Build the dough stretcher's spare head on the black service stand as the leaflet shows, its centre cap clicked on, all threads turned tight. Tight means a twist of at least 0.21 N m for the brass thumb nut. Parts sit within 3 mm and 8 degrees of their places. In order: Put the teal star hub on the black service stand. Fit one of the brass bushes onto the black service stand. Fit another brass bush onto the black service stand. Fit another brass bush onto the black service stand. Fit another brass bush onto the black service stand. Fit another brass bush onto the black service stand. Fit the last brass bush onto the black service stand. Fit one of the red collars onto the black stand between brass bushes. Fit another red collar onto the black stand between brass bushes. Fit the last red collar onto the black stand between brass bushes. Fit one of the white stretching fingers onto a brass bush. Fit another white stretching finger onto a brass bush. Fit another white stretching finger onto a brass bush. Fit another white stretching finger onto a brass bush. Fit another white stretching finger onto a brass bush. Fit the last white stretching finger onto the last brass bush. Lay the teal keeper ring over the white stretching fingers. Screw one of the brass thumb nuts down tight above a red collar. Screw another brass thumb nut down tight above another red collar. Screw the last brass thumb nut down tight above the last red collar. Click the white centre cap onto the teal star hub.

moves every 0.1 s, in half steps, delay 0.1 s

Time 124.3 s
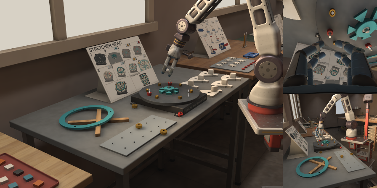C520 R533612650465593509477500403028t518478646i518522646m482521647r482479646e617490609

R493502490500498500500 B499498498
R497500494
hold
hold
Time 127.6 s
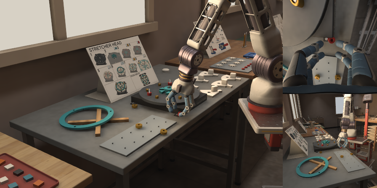C520 R540636570483598512580521444031t518476646i518523646m482523647r482477647e601496580

R503520503
R501510501
hold
R500500500
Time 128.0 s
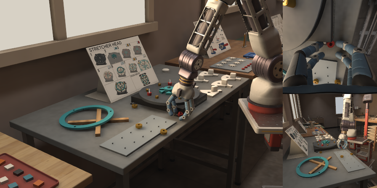C520 R540639571483598512580521444031t518476646i518523646m482523647r482477647e599497580

Rt500501500i500499500m500498500r500502500
Rt500505500i500496500m500494500r500505500
Rt500508500i500492500m500491500r500508500
Rt500510500i500490500m500495500r500510500
Rt500505500i500496500m500494500r500505500
Rt500501500i500499500m500498500
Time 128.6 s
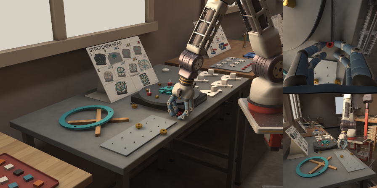C520 R540639571483598512580521444018t518484647i518518647m482516647r482485647e599497580

Rt500503498i500494498m500494498r500504498
Rt500507497i500488496m500491496r500509496
Rt500509496i500485494m500488495r500511495
R499496499
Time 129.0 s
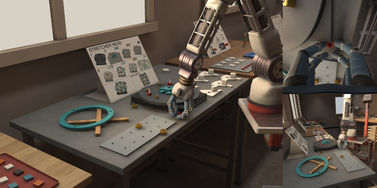C520 R540639571483598512580521444017t518484646i518517647m482508644r482492644e599497580

R497490497t500510496r500505498
R496482496
R497478494
R497474494
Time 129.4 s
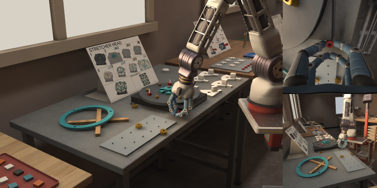C520 R539636570483598512580521444016t518484646i518516646m482506643r482493643e602496580

R494474494
R496484496
hold
hold
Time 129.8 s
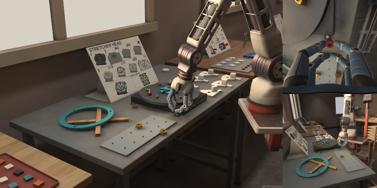C520 R539632569483598512580521444016t518484646i518516646m482506643r482493643e604495581

R501486504
R504470513499502499500
R515458536493506493500
R522458560490508487500
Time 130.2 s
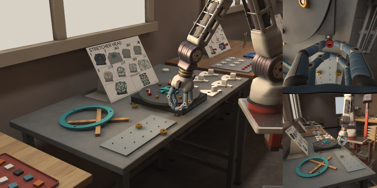C520 R540627571484598511580519443016t518484646i518516646m482506643r482493643e609492584

R529460578487512484500
R533464585485514481500
R533468585483514483500
R529476575486512486500
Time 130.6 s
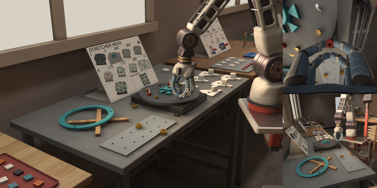C520 R546619588497600501575503434016t518484646i518516646m482506643r482493643e617489594

R523484564492508489500
R521490553494506491500
R515500536497504494500
R507508521
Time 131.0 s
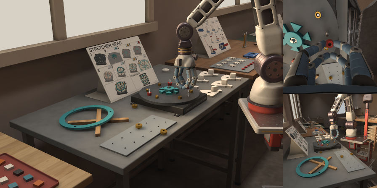C520 R551615601505600494571492430016t518484646i518516646m482506643r482493643e619489598

R503506509499500499500
hold
R500500500
hold
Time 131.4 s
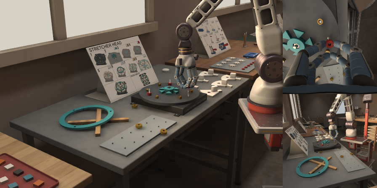C520 R552616603505600493571491430016t518484646i518516646m482506643r482493643e618489598

R500502500
R500506500501500499500
R500510500
R500510500
R501510501
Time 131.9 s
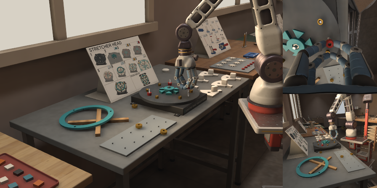C520 R552618603506600494571491430016t518484646i518516646m482506643r482493643e616489598

R500510500
R500510500
R500510500
R500510500
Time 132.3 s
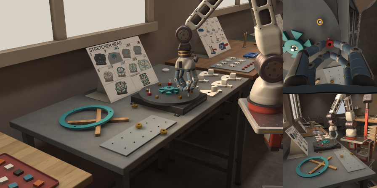C520 R552620603506600494571491430016t518484646i518516646m482506643r482493643e615490599

R500510500
R500510500
R500510500
R500510500
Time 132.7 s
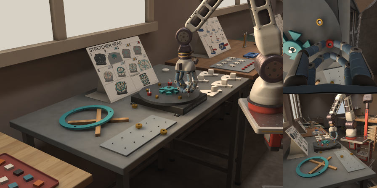C520 R552622603506600494571491430016t518484646i518516646m482506643r482493643e613490599

R500510500
R500510500
R500508500
R500508500
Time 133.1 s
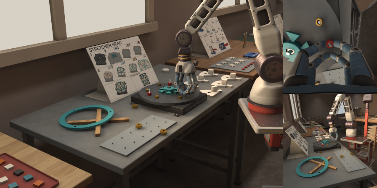C520 R552625603506600494571491430016t518484646i518516646m482506643r482493643e611491599

R500510500
R501512501
R501510501
R500508500
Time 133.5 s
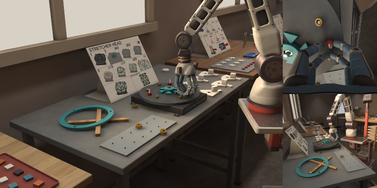C520 R552626603506600494571491430016t518485646i518516646m482506643r482493643e610491599

R500506500
R500500500
hold
hold
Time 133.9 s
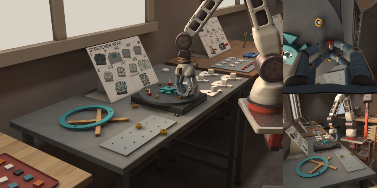C520 R552627603506600494571491430016t518485646i518516646m482506643r482493643e609492599

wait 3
Rt500506498i500491497m500497499r500503499
Rt500501500i500498500m500499500r500501500
Rt500499500i500501500m500501500r500499500
hold
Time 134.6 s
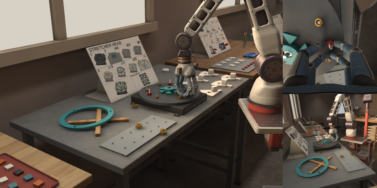C520 R552627603506600494571491430017t518485646i518517646m482506644r482493644e609492599

Rt500499500m500501500r500499500
Rt500499500i500500499m500501500r500499500
Rt500496500i500503500m500504500r500496500
Rt500494500i500505500m500504500r500496500
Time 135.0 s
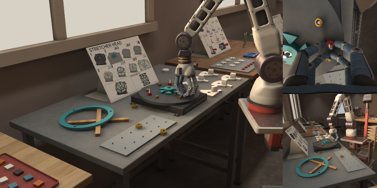C520 R552627603506600494571491430020t518483646i518519646m482508644r482492644e609492599

Rt500494500i500503500
Ri500501500
R500494500t500497500i500498500
R500478503
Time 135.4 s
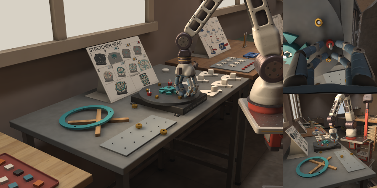C520 R552627603506600494571491430029t518478646i518522646m482512644r482488644e610492599

R504462513500506500500t500501500i500499500m500505501r500495501
R512458538500526503500t500502501m500507502r500493502
R516462562500546503500t500499501i500504500m500511502r500490502
R519474568500560503500t500494501i500507501m500512502r500488502
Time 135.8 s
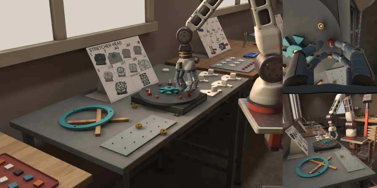C520 R554619609504600493561492421027t518478646i518521646m482517645r482483645e619489601

R518488567500566503500i500507500m500510501r500490501
R518494561501568504500t500496500i500505500
R516496557501568504500
R516496554501568504500m500502500
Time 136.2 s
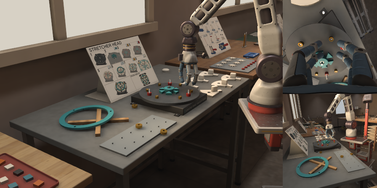C520 R557616623497600493515493401041t518472647i518528647m482528647r482472646e624488603

R514498554503568503500r500499500
R515498550503568503500
R514498548504568504500
R514498548504568501500
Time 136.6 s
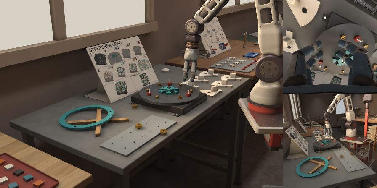C520 R560616635491600497464494407042t518472647i518529647m482529647r482471646e627487604

R514498548504568501500
R514498548504568501500
R514498548506568500500
R512498550506568500500
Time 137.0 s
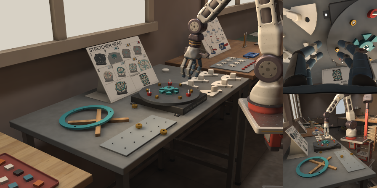C520 R563615646491599505423496437042t518472647i518529647m482529647r482471646e627488606

R512498547506568500500
R512498550504570499500
R512498552504570499500
R514498554504568499500
